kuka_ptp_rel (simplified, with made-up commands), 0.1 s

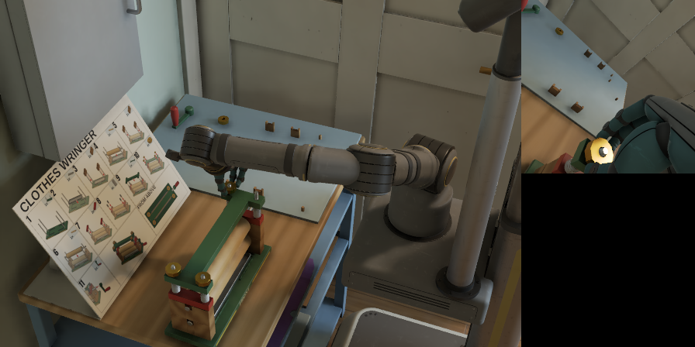R joints 101 -59 100 76 21 99 105, 434 172 187, 1 -2 -100, -19 -98 1, 22, tips 12 19 104, 18 55 105, 3 54 104. Torso joints 428. Base. Camera -86 1260 1249, 29 -70 -65, -93 -37 -1

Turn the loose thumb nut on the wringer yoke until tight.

PTP_REL {A1 -2.16, A2 0.90, A3 -0.48, A4 2.39, A5 -0.92, A6 -3.33, A7 -2.57}
GRIP(8.6)
SET_thumb({thumb_x -2.6, thumb_y -8.0, thumb_z 0.9})
SET_index({index_x -0.6, index_y 5.0, index_z 1.0})
